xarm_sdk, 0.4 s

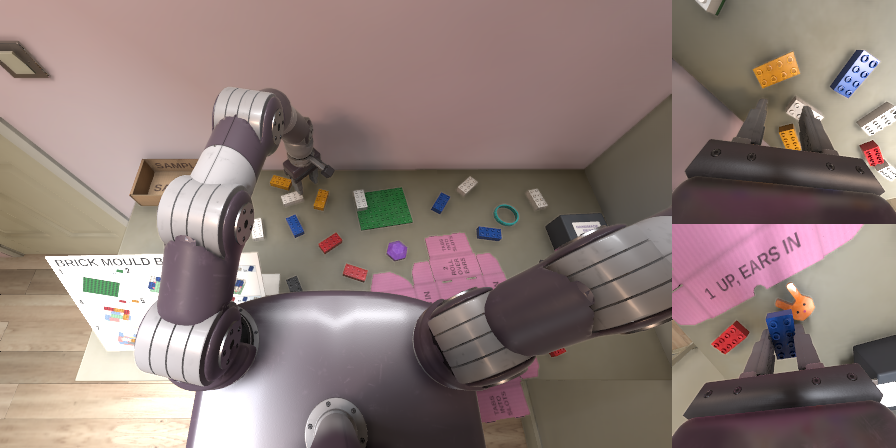R 202 -541 66, -1 0 -100, 99 -13 -1, 30. L 532 86 72, 1 -1 -100, -68 73 -1, 46. Base. Head 0 63. Camera 5 -3 846, 45 0 -89, 0 -100 0
right.set_servo_cartesian([202.5, -541.2, 66.0, -179.6, 0.3, 82.8])
right.set_gripper_position(273)
left.set_servo_cartesian([532.4, 86.5, 71.9, -179.3, -0.2, -136.9])
left.set_gripper_position(417)
base.move(0.0, 0.0, 0.0)
head.move(-0.1, 62.9)

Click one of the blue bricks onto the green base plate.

right.set_servo_cartesian([265.2, -461.0, 66.1, -180.2, 0.0, 86.0])
right.set_gripper_position(184)
left.set_servo_cartesian([544.8, 172.6, 71.8, -179.6, 0.0, -118.9])
base.move(-0.1, 0.1, 0.0)
